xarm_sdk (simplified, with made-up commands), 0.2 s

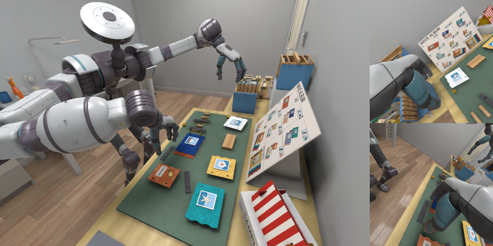R 637 -182 76, -1 -2 -100, -19 98 -2, 77, tips 22 10 153, 30 106 154, 6 107 155. L 700 277 230, 1 1 -100, -100 -4 -1, 77, tips 21 -9 153, 30 -106 154, 6 -106 155. Camera 1048 -542 506, -54 65 -53, 80 60 -7
right.set_servo_cartesian([636.7, -182.1, 75.7, -179.1, -0.7, -169.1])
right.set_gripper_position(547)
right.move_thumb(21.5, 9.6, 153.4)
right.move_index(29.8, 106.1, 154.3)
right.move_middle(5.9, 106.9, 154.5)
left.set_servo_cartesian([700.3, 276.5, 230.0, -179.7, 0.4, -87.5])
left.set_gripper_position(549)
left.move_thumb(21.0, -8.9, 153.4)
left.move_index(30.1, -106.0, 154.4)
left.move_middle(5.7, -106.4, 154.6)

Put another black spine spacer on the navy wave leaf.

right.set_servo_cartesian([634.3, -178.2, 69.7, -179.1, -0.7, -169.1])
right.move_thumb(21.6, 9.2, 153.4)
right.move_index(29.8, 106.0, 154.8)
right.move_middle(5.9, 107.0, 154.5)
left.set_servo_cartesian([700.4, 276.3, 229.9, -179.7, 0.5, -87.6])
left.set_gripper_position(550)
left.move_thumb(21.1, -9.0, 153.4)
left.move_middle(5.7, -107.1, 154.6)
